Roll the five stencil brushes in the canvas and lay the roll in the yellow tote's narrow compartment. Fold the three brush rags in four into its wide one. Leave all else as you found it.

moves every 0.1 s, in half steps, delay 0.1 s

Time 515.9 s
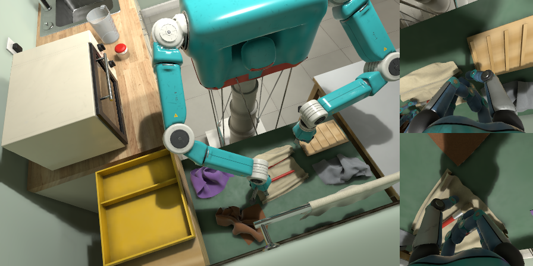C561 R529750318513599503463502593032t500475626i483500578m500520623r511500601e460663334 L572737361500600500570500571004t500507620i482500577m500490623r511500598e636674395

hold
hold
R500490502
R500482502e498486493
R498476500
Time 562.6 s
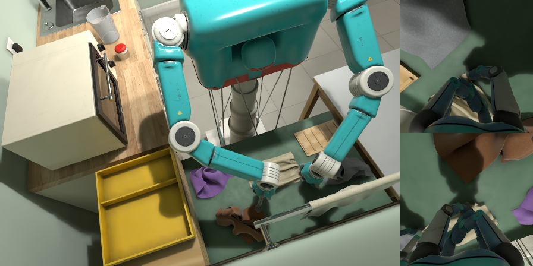C561 R528740308500600500459500591000t500496620i483500578m500508622r511500601e466657332 L575751325497599510543511410026t500515615i482500577m500476623r511500598e612663372

Rt500506497 Lt500501501
Lt500501502
Rt500507495
Rt500506496 L500498502502500500500t500501502
L500498502508500502500
L500500502512500503500t500499499
L500500502512500503500t500500499
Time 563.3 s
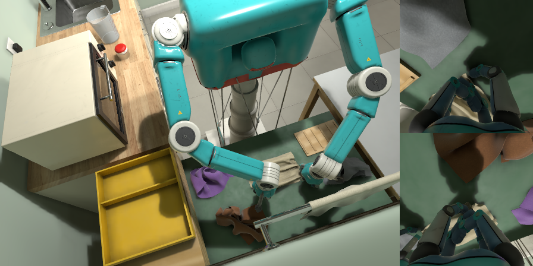C561 R528740308500600500459500591000t500496621i483500578m500509622r511500601e466657332 L575752325496599516542516411028t500516617i482500577m500476623r511500598e610664372

L497498503510500502500
L499498504512500503500t500500499
L500498502510500502500
Lt500499499
hold
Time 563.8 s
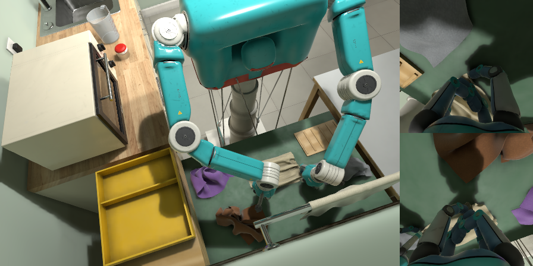C561 R528740308500600500459500591000t500496621i483500578m500509622r511500601e466657332 L575752325494597524542524412027t500516615i482500577m500476623r511500598e604665371

hold
Lt500496503m500503500
L500498502
Rt500506495 Lt500496503m500503501
Lt500496503m500504501
Lt500495501
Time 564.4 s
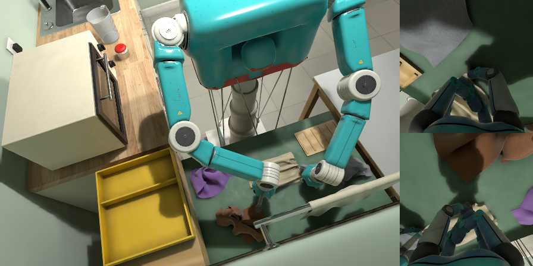C561 R528740308500600500459500591000t500496620i483500578m500509622r511500601e466657332 L575752325494597524542524412020t500511618i482500577m500478624r511500598e604665371

Rt500506496 Lt500492498m500505500
Lt500489494m500506499
Rt500506497 Lt500489494m500506498
Lt500493497m500506498
Rt500507495 Lt500498500m500506498
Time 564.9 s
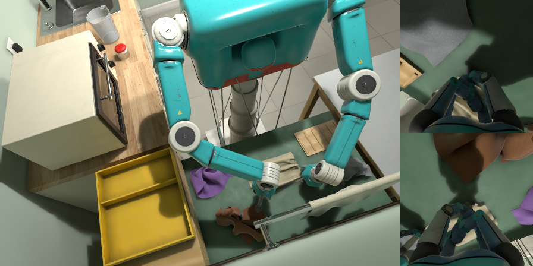C561 R528740308500600500459500591000t500496620i483500578m500508622r511500601e466657332 L575752325494597524542524412001t500499614i482500577m500484623r511500598e604665371

Rt500506496 Lm500505498
Lt500501501m500505498
Lt500501501m500506498
hold
Lt500498498m500505499
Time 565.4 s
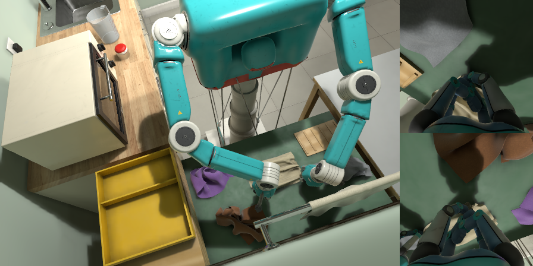C561 R528740308500600500459500591000t500496620i483500578m500508622r511500601e466657332 L575752325494597524542524412000t500499615i482500577m500487623r511500598e604665371

Lm500507497
hold
Lm500508496
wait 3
Rt500507495 Lt500497497
hold
hold
Rt500506496 L500494502
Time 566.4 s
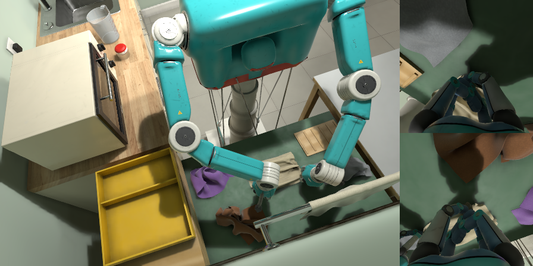C561 R528740308500600500459500591000t500496620i483500578m500509622r511500601e466657332 L575752325494597524542524412000t500499615i482500577m500488623r511500598e604665371

L500490502
L500484502496500499500t500497498
Rt500506497 L499480504492500498500
L498478508486500497500t500497499e547480502
Rt500506495 L497476512483500496500
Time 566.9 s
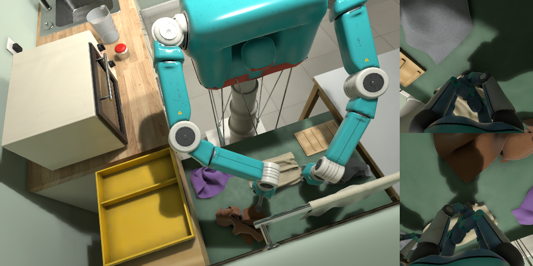C561 R528740308500600500459500591000t500496621i483500578m500509622r511500601e466657332 L574748326495598518542518411000t500499615i482500577m500488623r511500598e611662371

Rt500505496 L498478514483500496500
L497480514485500496500
Rt500506496
L499494504t500498498
hold
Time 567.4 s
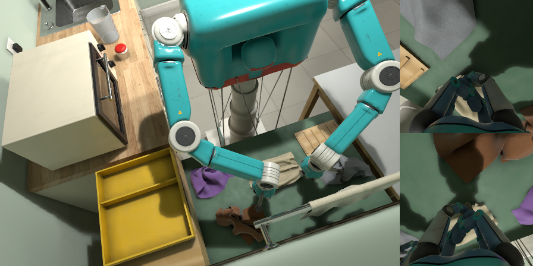C561 R528740308500600500459500591000t500496620i483500578m500508622r511500601e466657332 L574745328498600508543508410000t500499615i482500577m500488623r511500598e619659372

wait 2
R496492509 L499492506498500500500t500497497
R494488517 L497484514494502499500
R491486520 L496480517494502499500
R490486522t500507495 L494482517494502499500t500496497
R490490524 L493486519494502499500
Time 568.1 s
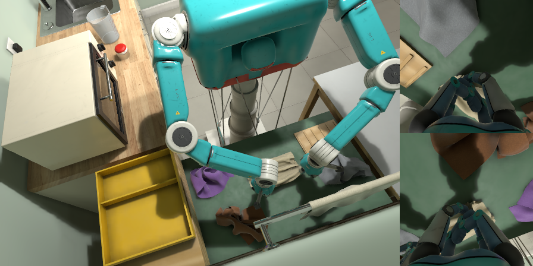C561 R527738312500600500459500591000t500496620i483500578m500508622r511500601e462656331 L573742331499600504542504409000t500500615i482500577m500488623r511500598e623657373

R489492526 L493486521494502499500
R488494530 L492486525t500497498
R488496532500502500500t500506496 L491488529
R487498534 L490490532500502500500
R485498535500502500500 L487492536t500497499
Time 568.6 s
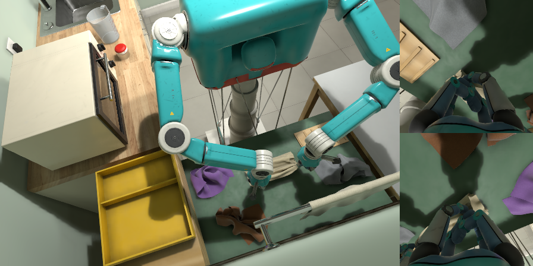C561 R524737319500600500460500592000t500496620i483500578m500509622r511500601e457656331 L571739337500600501541501409000t500499615i482500577m500488623r511500598e627656374

R485498535t500506497 L487494536500502500500
R487500536 L487496536
R487504536502502500500t500507495 L487500534500502500500
R487508534t500506496 L487506534
R488512532500502500500t500505496 L488508532500502500500t500498498
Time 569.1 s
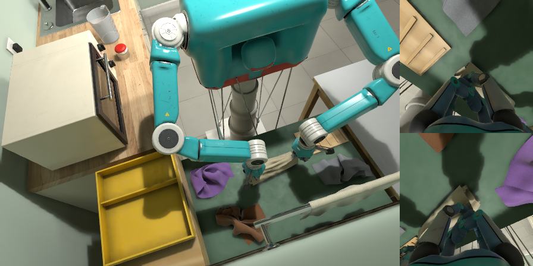C561 R520738330500600500462500592000t500496620i483500578m500509622r511500601e453657332 L568739347500600501539501408000t500499616i482500577m500488623r511500598e628657376

R490512530 L489508528
R491510529500502500500t500506496 L489506526500502500500
R491510527 L491506527
R492510523500502500500 L492506525500502500500
R495510521 L493508521t500497497
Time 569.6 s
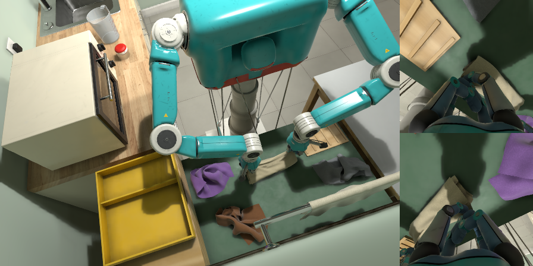C561 R517742337500600500463500593000t500496620i483500578m500508622r511500601e450660333 L565742354500600500537500407000t500499615i482500577m500488623r511500598e628660377

R495508519500502500500 L495508519500502500500
R495508519 L496506517
L498502510t500496497
R499500504
hold
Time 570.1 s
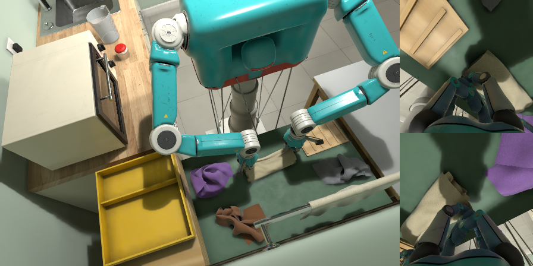C561 R516744340500600500464500593000t500496620i483500578m500509622r511500601e450662334 L564744357500600500536500407000t500499615i482500577m500488623r511500598e628661378

Rt500507495 Lt500497498
L500498502
R496498507t500506496 L498498508
R495500513 L497500514t500497499
R494502517 L496502515
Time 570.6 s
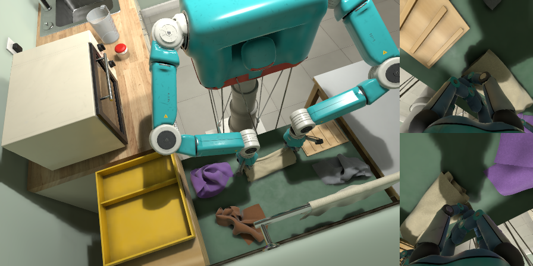C561 R516744341500600500464500593000t500496620i483500578m500509622r511500601e449663334 L564744359500600501536501407000t500499615i482500577m500488623r511500598e628662378

R494504517t500505497 L494504517
R493506519 L494506517
R493508519t500506495 L494508517t500498498e496504499
R493508519t500506496 L494510517
R494508515 L494508515
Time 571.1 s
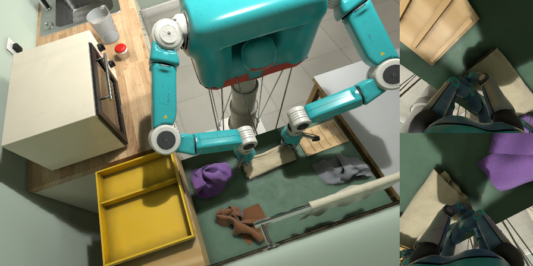C561 R514747346500600500464500593000t500496620i483500578m500508622r511500601e448665336 L562747363500600500536500407000t500499615i482500577m500488623r511500598e627663378

R495508513t500506496 L495508513
R497508512 L495508511t500497498
R498504508
hold
hold
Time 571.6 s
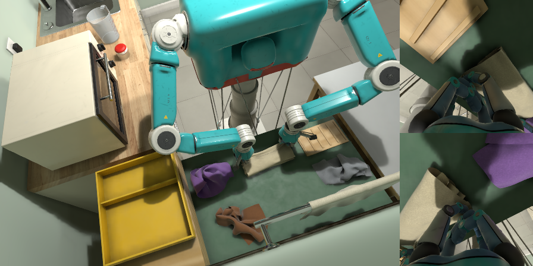C561 R513749348500600500464500593000t500496620i483500578m500508622r511500601e448666337 L561748365500600501536501407000t500499615i482500577m500488623r511500598e626665379

hold
hold
Rt500507495
hold
hold
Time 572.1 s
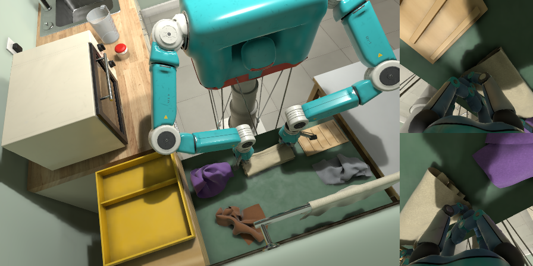C561 R513749348500600500464500593000t500496620i483500578m500508622r511500601e448666337 L561748365500600501536501407000t500499615i482500577m500488623r511500598e626665379

hold
Lt500498499
Rt500506496
hold
Lt500497497
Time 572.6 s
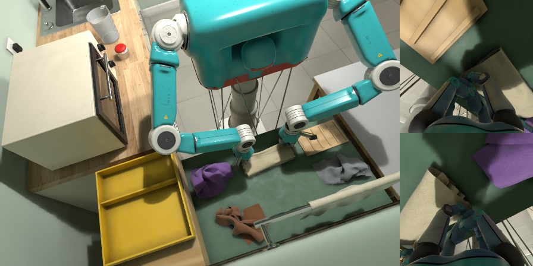C561 R513749348500600500464500593000t500496620i483500578m500509622r511500601e448666337 L561748365500600501536501407000t500499616i482500577m500488623r511500598e626665379

Rt500506497 Lt500498498
hold
Rt500507495
Rt500506496 Lt500497497
hold
